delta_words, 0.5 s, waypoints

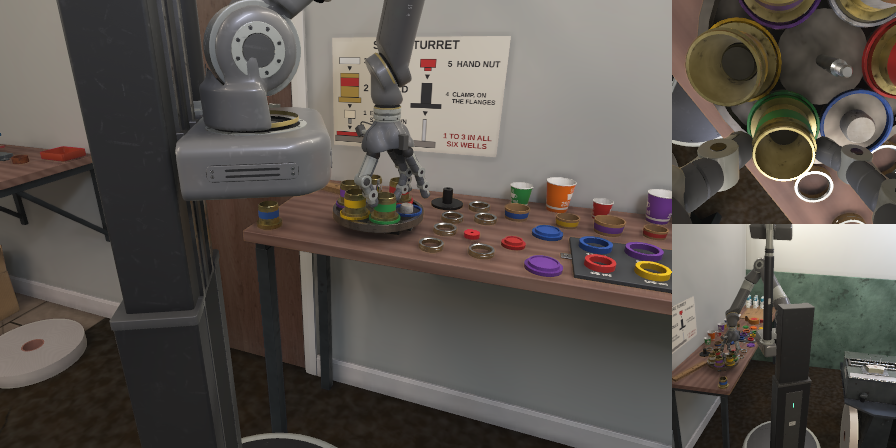R 109 354 1014, 0 100 1, 84 -1 55, 45, tips 0 -35 175, 30 95 176, 0 33 178, -30 98 176. Base. Camera 458, -1 39 92, 100 1 0

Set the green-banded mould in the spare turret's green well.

R up 4 open 13t500493500i500508496m500508501r500508496 B500500500
